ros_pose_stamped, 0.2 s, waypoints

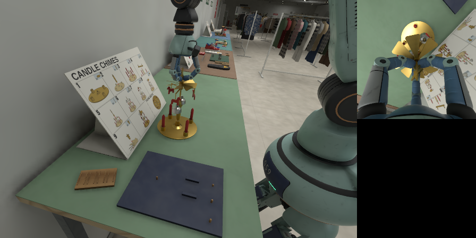R 406 -191 210, -4 4 -100, 99 -14 -5, 6, tips 0 -11 131, 10 6 131, -9 4 130. Base. Camera 440 390 423, -5 -84 -55, -100 1 8
pose: {position: {x: 0.4060, y: -0.1909, z: 0.2105}, orientation: {x: -0.755, y: -0.655, z: 0.005, w: 0.028}}
gripper: {position: 0.0058}
thumb: {thumb_x: 0.0000, thumb_y: -0.0109, thumb_z: 0.1307}
index: {index_x: 0.0102, index_y: 0.0058, index_z: 0.1307}
middle: {middle_x: -0.0092, middle_y: 0.0042, middle_z: 0.1301}
base: {forward: 0.0000, left: 0.0000, turn_left: 0.000}

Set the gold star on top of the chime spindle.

pose: {position: {x: 0.4061, y: -0.1903, z: 0.2045}, orientation: {x: -0.758, y: -0.652, z: 0.008, w: 0.026}}
gripper: {position: 0.0000}
thumb: {thumb_x: 0.0000, thumb_y: -0.0004, thumb_z: 0.1229}
index: {index_x: -0.0048, index_y: -0.0051, index_z: 0.1178}
middle: {middle_x: 0.0033, middle_y: -0.0011, middle_z: 0.1215}
base: {forward: -0.0002, left: 0.0000, turn_left: 0.000}
